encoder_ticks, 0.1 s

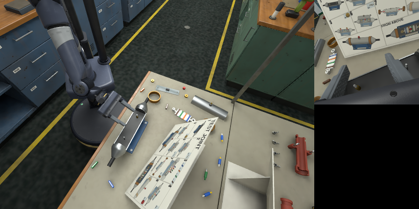R joints -8 24 118 115 37 49, 499 188 168, 61 64 -46, 67 -73 -14, 68. Torso joints 454. Base. Camera 849 149 785, -50 26 -83, 35 93 8
1953,2320,3386,3357,2472,2601,68,454,0,0,2048

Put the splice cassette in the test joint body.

1841,2361,3335,3431,2348,2585,68,454,0,0,2048
